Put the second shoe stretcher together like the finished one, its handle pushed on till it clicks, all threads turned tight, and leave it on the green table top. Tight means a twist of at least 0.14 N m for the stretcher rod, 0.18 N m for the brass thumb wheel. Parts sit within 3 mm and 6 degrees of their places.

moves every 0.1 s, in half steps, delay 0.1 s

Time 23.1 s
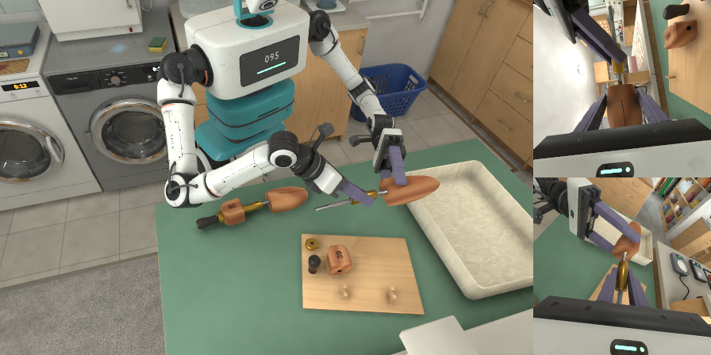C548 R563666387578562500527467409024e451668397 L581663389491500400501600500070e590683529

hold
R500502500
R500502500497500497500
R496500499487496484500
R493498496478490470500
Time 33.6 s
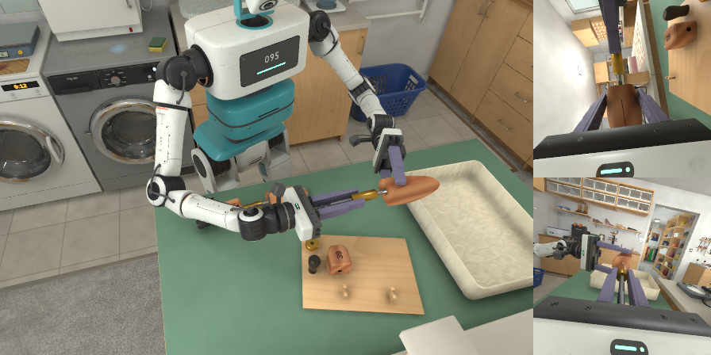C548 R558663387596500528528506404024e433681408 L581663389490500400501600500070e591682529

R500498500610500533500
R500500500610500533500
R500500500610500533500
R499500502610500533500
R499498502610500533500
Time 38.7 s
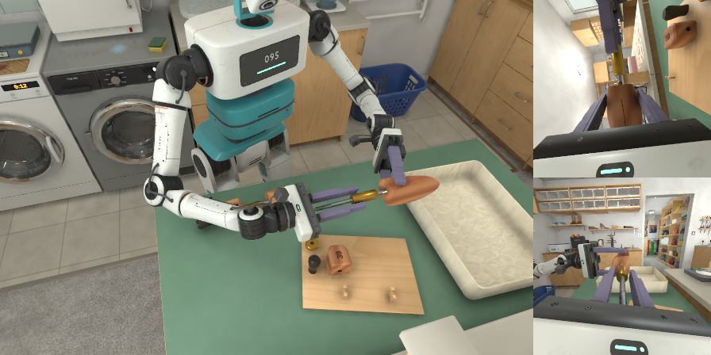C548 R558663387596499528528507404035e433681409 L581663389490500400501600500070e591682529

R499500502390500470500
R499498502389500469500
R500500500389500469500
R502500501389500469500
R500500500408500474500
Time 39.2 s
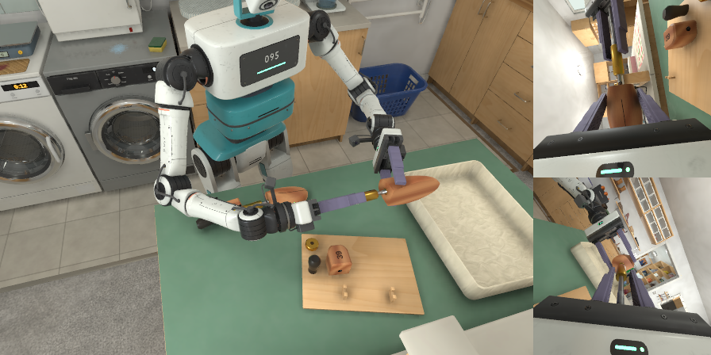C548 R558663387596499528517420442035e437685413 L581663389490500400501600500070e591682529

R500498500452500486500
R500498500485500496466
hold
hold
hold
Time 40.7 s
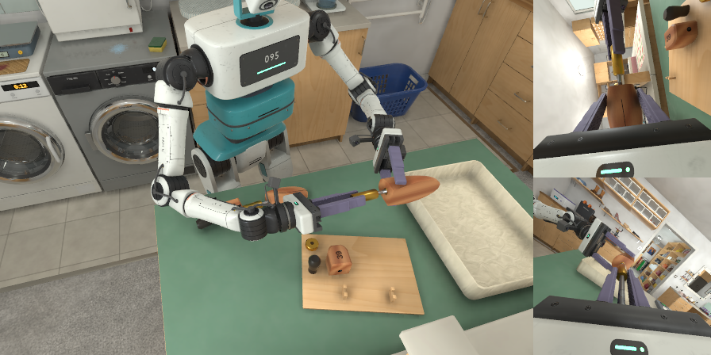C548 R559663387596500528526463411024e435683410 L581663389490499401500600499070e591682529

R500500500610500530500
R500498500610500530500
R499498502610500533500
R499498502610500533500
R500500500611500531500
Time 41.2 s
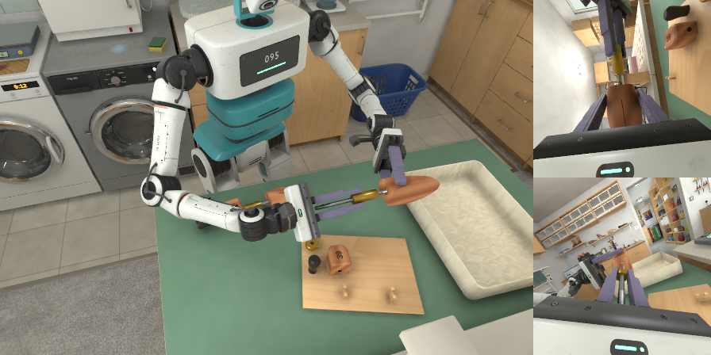C548 R559663387596500528521566428024e430678406 L581663389490499400500600499070e591682529

R500500500611500531500
R500498500608500532500
R499498502608500532500
R499498502610500533500
R500498500610498533500
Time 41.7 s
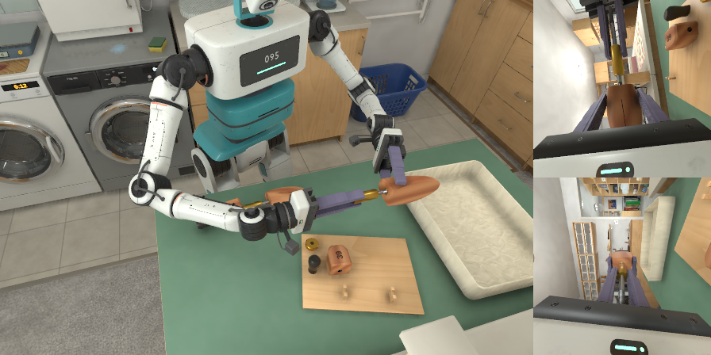C548 R559663387596499528493597525024e426671400 L581663389490499400500600499070e591682529

R500500500610498530500
R499500502610498530500
R499498502610498533500
R500498503610498533500
R499500502610498530500
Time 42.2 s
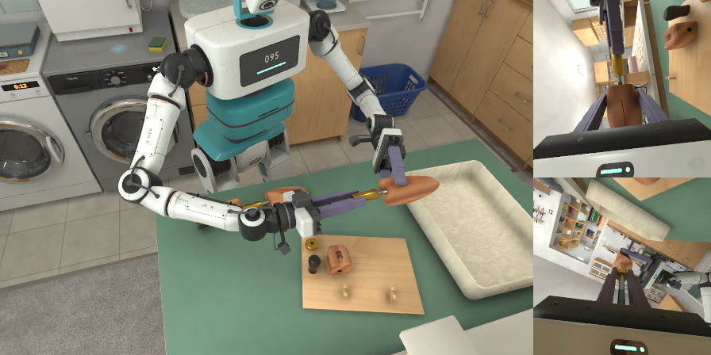C548 R559663387596499528474531591024e424662395 L581663389490499400500600499070e590683529

R499498502610498530500
R500498500610498530500
R500498500610498530500
R500498500610498530500e500478490
R499498502610498530500
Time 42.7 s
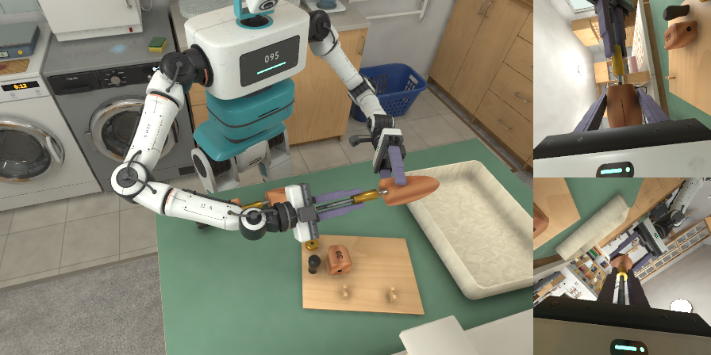C548 R559663387596500528483421559024e423654391 L581663389490500400500600500070e591682529

R499498502592500526500
R499498502548500514500
R500500500513500503500
R500500500
hold
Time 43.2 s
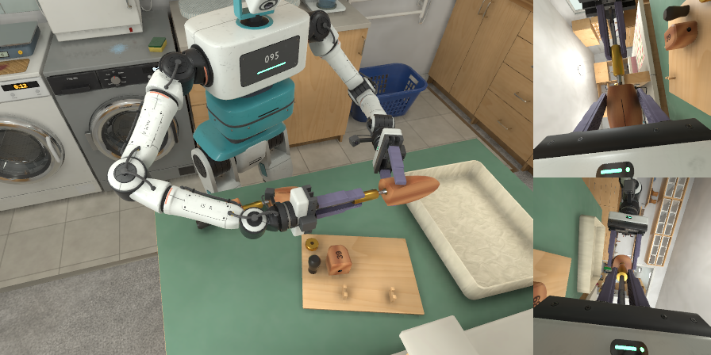C548 R559663387596500528500400500024e423649389 L581663389490500400500600500070e591682529

R499498502500500500511
hold
hold
hold
hold
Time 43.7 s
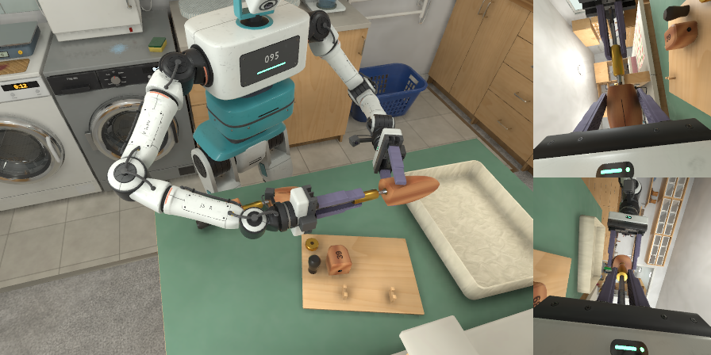C548 R559663387596500528500400500024e423649389 L581663389490499400500600499070e591682529

hold
R500500500482500493500
R500500500438500481500
R500502500403500473500
R500500500393500470500
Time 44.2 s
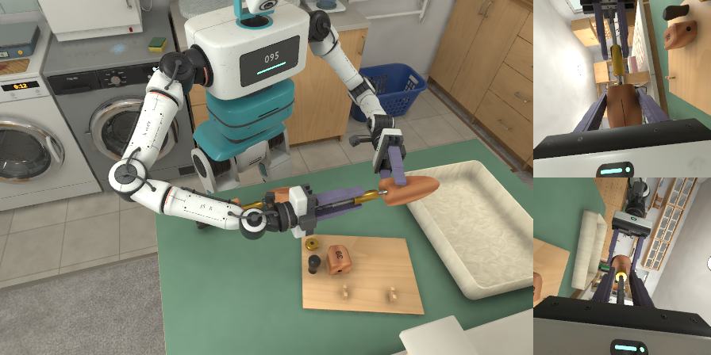C548 R559663387596499528493403521035e423651390 L581663389490500400501600500070e591683529

R502498501392500468500
R500500503389502469500
R499500502389502469500
R500498500392500468500
R500500500392500468500
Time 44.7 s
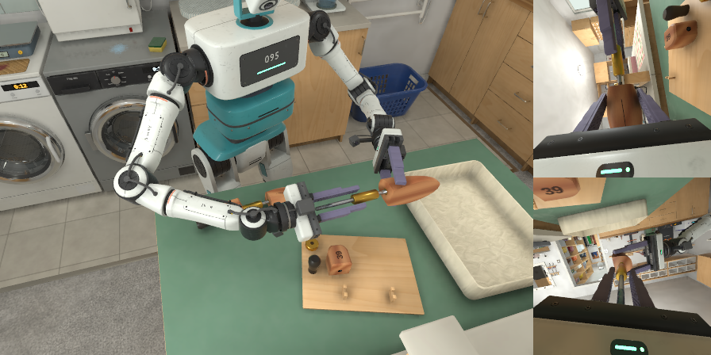C548 R559663387596500528473476593035e423659394 L581663389490500400501600500070e591683529

R500500500389502469500
R499500502389502469500
R500500500390500470500
R500500500392500468500
R500500500392500468500
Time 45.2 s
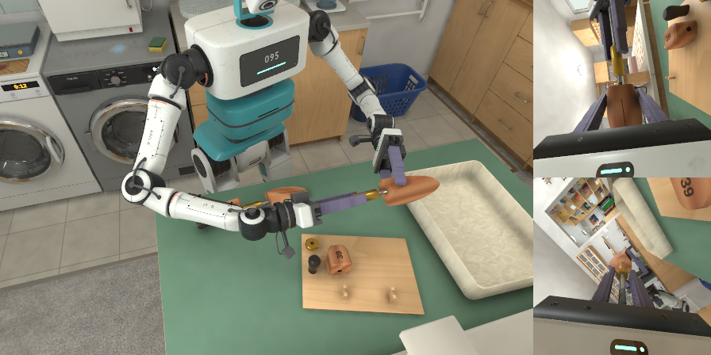C548 R559663387596500528481576563035e425667398 L581663389490500400501600500070e591683529

R499500502390500470500
R500498500389500469500
R500498500390500467500
R500500500392500468500
R500500500390502467500
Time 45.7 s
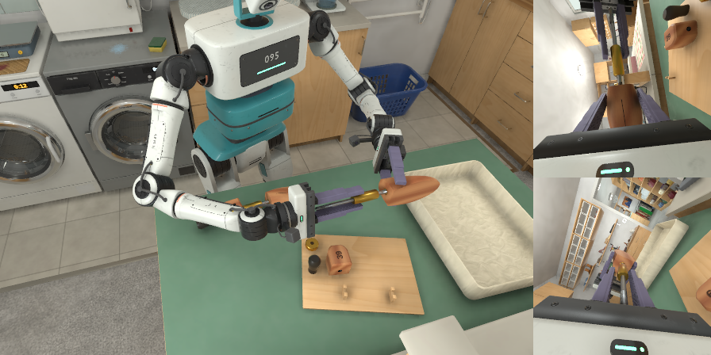C548 R559663387596500528511592463035e429675403 L581663389490500400501600500070e591683529

R500500503390502467500
R500498503390500470500
R500498500390500470500
R500500500390500467500
R500500500389500469500
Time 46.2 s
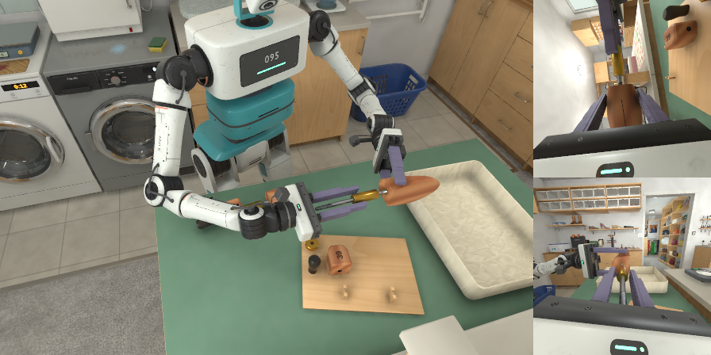C548 R559663387596500528527518406035e433681408 L581663389490500400501600500070e591683529

R500498500390500470500
R499498502390500470500
R500500500389500469500
R500500500390500467500
R500500500408500474500
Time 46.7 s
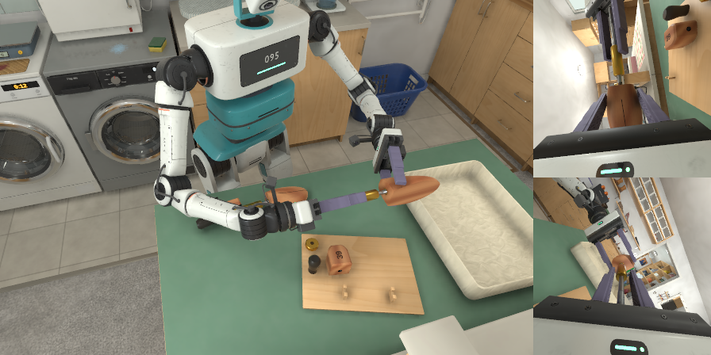C548 R559663387596500528514414451035e437685412 L581663389490500400501600500070e591683529

R500500503452500486500
R500498500485500496466
hold
hold
hold
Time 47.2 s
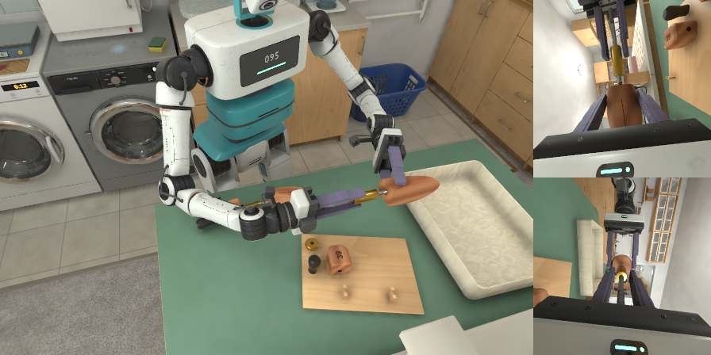C548 R559663387596500528502400492035e439686414 L581663389490500400501600500070e591683529

hold
hold
R499498502517500504500
R499498502561500516500
R500498500597500527500
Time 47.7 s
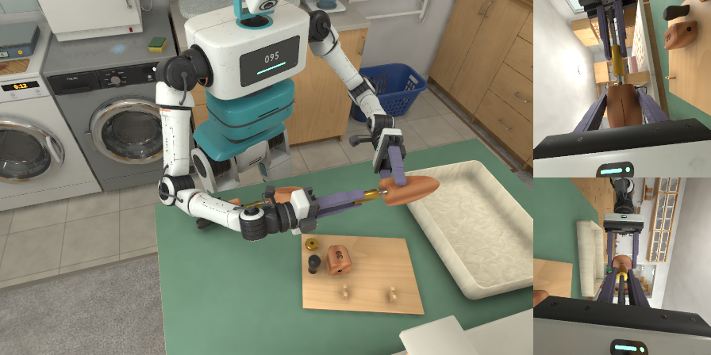C548 R559663387596500528504401486024e439686414 L581663389490500400500600500070e591682529

R500498500610500530500
R500500500610500530500
R500498500610500530500
R500498500611500531500e488488490
R500498500611500531500
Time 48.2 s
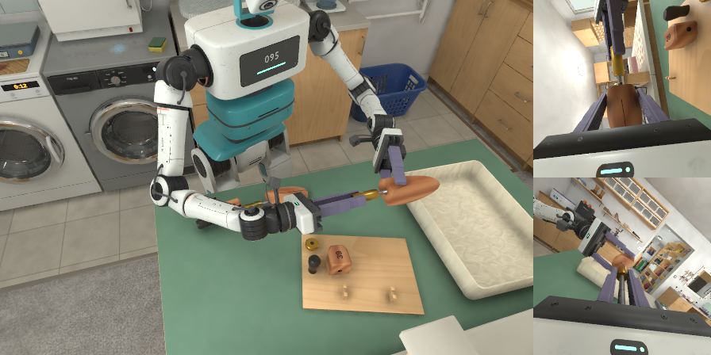C548 R559663387596500528526463411024e435682410 L581663389490500400500600499070e591682529

R499500502610500530500
R499500502610500530500
R500498500610500530500
R500498500610500533500
R500498500610500533500
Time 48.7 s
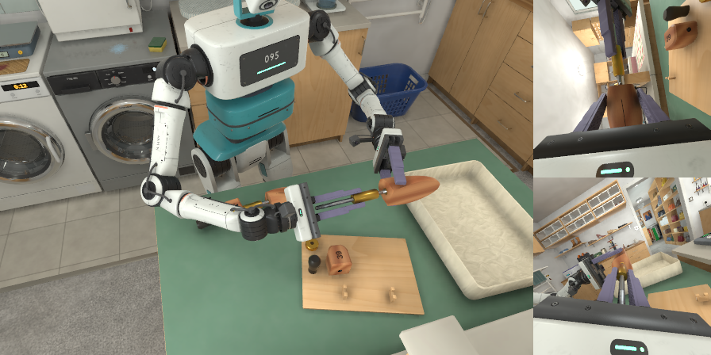C548 R559663387596499528523557421024e431678406 L581663389490500401500600500070e591682529

R500500500610500530500
R500500500610500530500
R500498500610500533500
R499498502610498533500
R499498502608498532500
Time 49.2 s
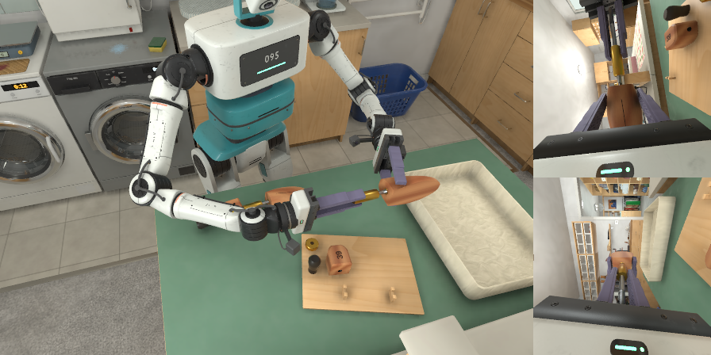C548 R559663387596499528497599514024e427671400 L581663389490499400500600499070e591682529

R499498502610500530500
R499498502610500530500
R500498500610498530500
R500498500610498530500
R500500500608498532500
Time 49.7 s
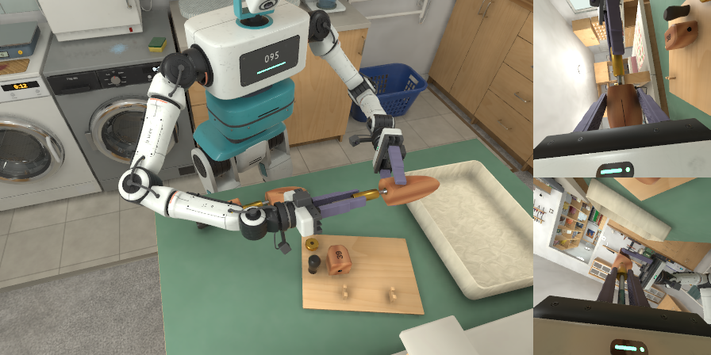C548 R559663387596499528473521594024e424662395 L581663389490499400500600499070e591682529

R499498502610498530500
R499498502611498531500
R500498500610498530500
R500498500602498529500
R499498502588500525500
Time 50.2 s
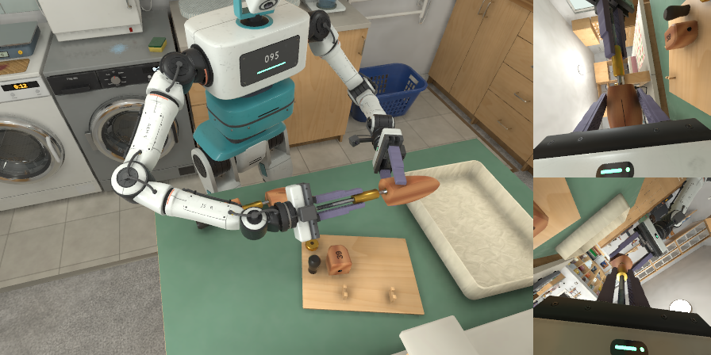C548 R559663387596500528482422560024e423654391 L581663389491500400500600500070e590683529

R499498502572500520500
R500498503555500514500
R500498500541500510500
R499500502522498505500
L500496500494500498500
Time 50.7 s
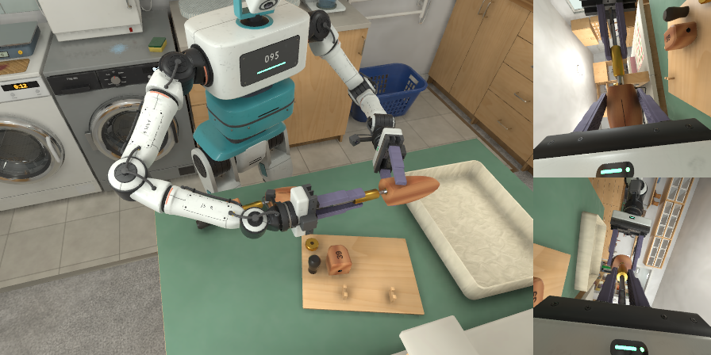C548 R559663387596500528499400503024e423649389 L581663389490501400499600501070e591682529

R500498503504500501500
hold
hold
hold
L500498500498498499518
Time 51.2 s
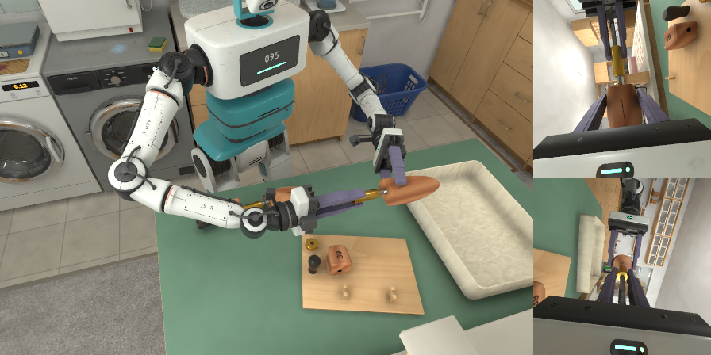C548 R559663387596500528500400501024e424648389 L581663389490500401500600500070e591682529

hold
L500498500498500499500
hold
L497502500
L488502498500504500500
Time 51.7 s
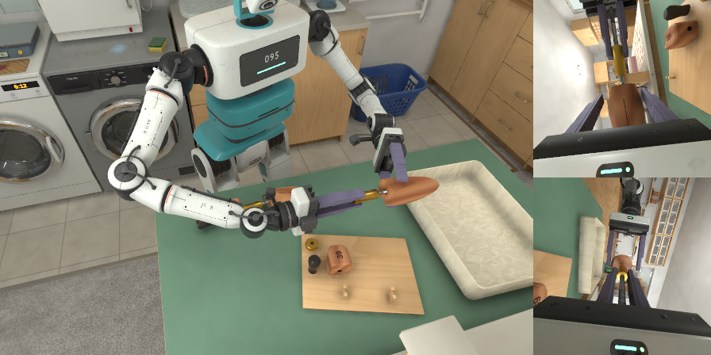C548 R559664387596501528501400500024e424648389 L581662389490500400500600500088e591682528

L477500497500510500500
L459500493500516500500
L446502490500522500500
L446502490500520500500
L452502492500514500500
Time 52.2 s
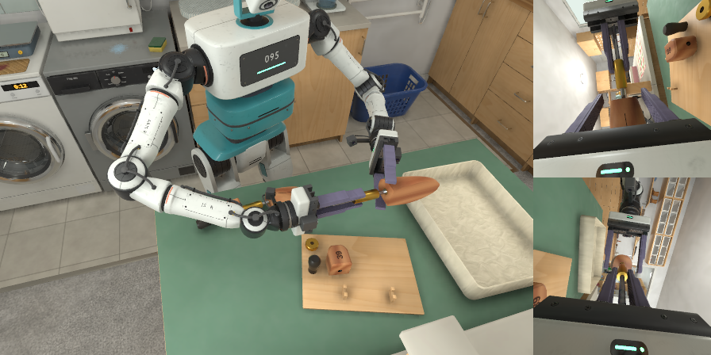C548 R559664387596501528501400500024e424648389 L572663387479500402500600500088e597676526

L461500494500508500500
L474498494500504500460
L487500497500502500460
L496500499500500500460
hold
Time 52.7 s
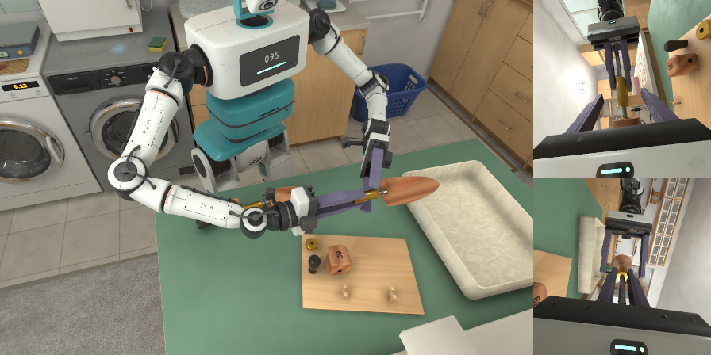C548 R559664387596501528501400500024e424648389 L563663385472499404500600499088e598674523

L500500503500500500460
L502500501500500500460
L500498500500500500460
L500500500500500500465
hold
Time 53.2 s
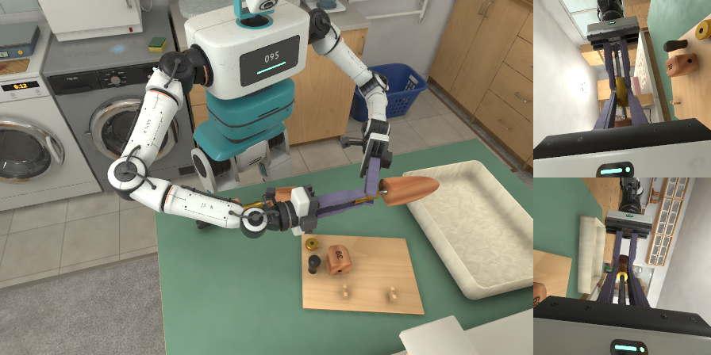C548 R559663387596501528501400500024e424648389 L563663385472500404500600500023e598674523

hold
L500498500
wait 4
L499498502
L499496502
hold
hold
